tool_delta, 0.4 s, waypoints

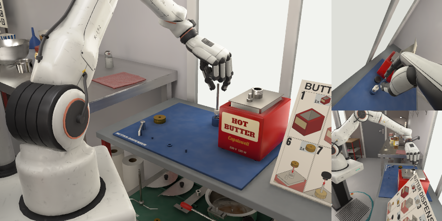R 178 385 1131, 13 99 7, 87 -8 -50, 9, tips 21 46 177, 22 89 178, 9 62 105, -14 57 94, -30 56 84. Base. Camera 552, -1 39 92, 100 3 0

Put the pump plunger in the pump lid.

R500500500500500500491t500508500i502490500m500500500r500500500l500501500 B500500500
